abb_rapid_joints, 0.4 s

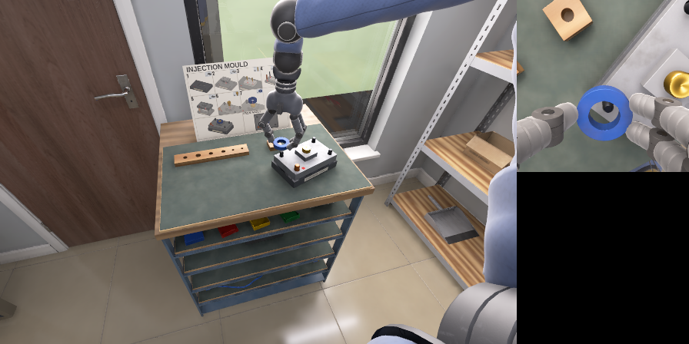R joints 123 43 -128 107 -70 18 -80, 746 -312 133, 0 0 -100, -64 -77 0, 48, tips 0 -36 176, 15 34 178, -15 34 178. Torso joints 658. Camera 135 -32 618, 69 -22 -69, -31 -95 0
MoveAbsJ [123.2,43.0,-128.0,107.4,-69.6,18.3,-80.4], vmax, fine, tool0;
g_MoveTo 47.6;
Set_thumb [0.0,-35.8,176.3];
Set_index [15.2,34.3,177.8];
Set_middle [-15.2,34.4,178.2];
Set_torso [657.6];

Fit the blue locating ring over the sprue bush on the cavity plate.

MoveAbsJ [126.9,49.6,-130.9,109.0,-72.5,18.0,-86.3], vmax, fine, tool0;
g_MoveTo 32.9;
Set_thumb [0.0,-24.0,173.9];
Set_index [15.2,25.2,176.2];
Set_middle [-15.2,25.2,176.6];
